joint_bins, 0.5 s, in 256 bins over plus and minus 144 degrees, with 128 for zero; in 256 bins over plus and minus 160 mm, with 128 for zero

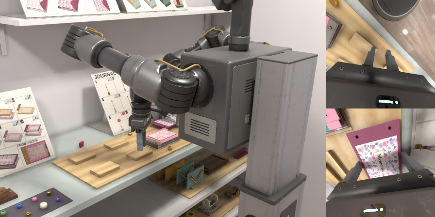R joints 101 25 -126 90 -57 8 -119, 575 -249 853, 4 0 -100, 100 5 4, 109. L joints 106 13 -116 133 -63 -3 59, 363 121 903, 0 0 -100, -54 84 0, 29. Torso joints 718. Base. Camera -556 945 1466, 66 -68 -32, -71 -70 1

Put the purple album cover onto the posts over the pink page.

132 126 132 135 124 130 136 232 128 128 128 128 128 128 128 68 128 128 128 128
